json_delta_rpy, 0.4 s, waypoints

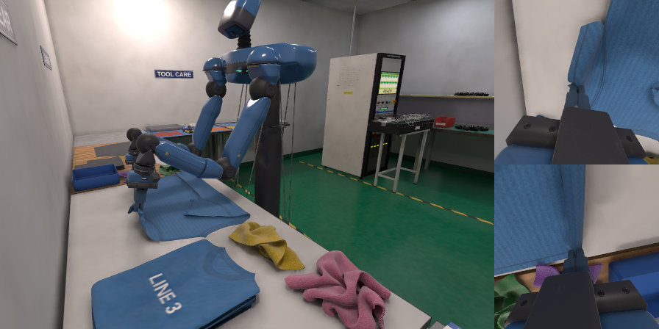R 534 -300 827, 9 0 -100, 100 0 9, 5. L 611 205 881, 25 0 -97, -97 0 -25, 3. Base. Camera 728 1086 1278, -52 -80 -29, -84 55 -1

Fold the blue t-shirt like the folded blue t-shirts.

{"right": {"position": {"x": -13.7, "y": 0.4, "z": 8.3}, "rotation": {"roll": -0.1, "pitch": -2.8, "yaw": 0.0}, "grip": 0.07}, "left": {"position": {"x": -38.1, "y": 0.3, "z": 29.1}, "rotation": {"roll": 0.1, "pitch": -7.2, "yaw": 0.0}, "grip": 0.00}, "base": {"forward": -0.1, "left": 0.0, "turn_left": 0.0}}
